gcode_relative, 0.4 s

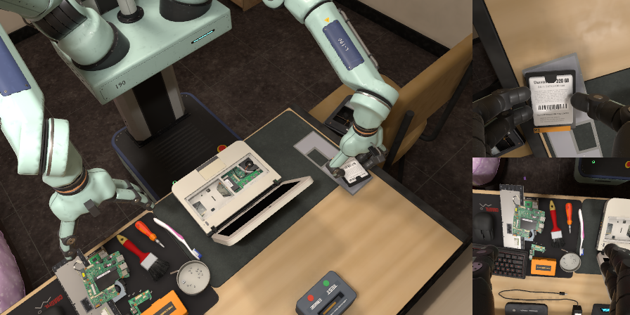R 625 -428 235, 0 0 -100, 0 100 0, 152, tips 0 -92 177, 15 90 178, -15 90 178. L 799 175 22, 0 -1 -100, -24 -97 0, 54, tips 0 39 166, 15 -38 166, -15 -38 166. Camera 1094 -398 958, -48 31 -82, 64 77 -8

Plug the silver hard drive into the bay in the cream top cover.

T2 G91 G1 X0.1 Y-6.5 Z18.7 A0.0 B0.0 C0.0 S38.2
T2 M100 (thumb) 0.0 -3.0 -2.0
T2 M100 (index) 0.0 2.0 -1.0
T2 M100 (middle) 0.0 1.0 -0.5
